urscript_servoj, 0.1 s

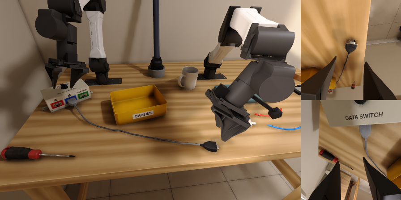R joints -10 -18 121 54 95 -48, 308 -389 128, 38 -15 -91, -54 77 -35, 52. L joints 18 48 47 75 65 -88, 531 111 75, 2 -45 -89, 95 -28 16, 62. Camera 809 -144 407, -80 11 -59, 13 99 2
servoj([-0.1670, -0.3181, 2.1111, 0.9355, 1.6528, -0.8332]) # right
rq_move(78) # right
servoj([0.3195, 0.8405, 0.8223, 1.3082, 1.1390, -1.5354]) # left
rq_move(44) # left

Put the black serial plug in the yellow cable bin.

servoj([0.3345, 0.8662, 0.8484, 1.2628, 1.1317, -1.5456]) # left
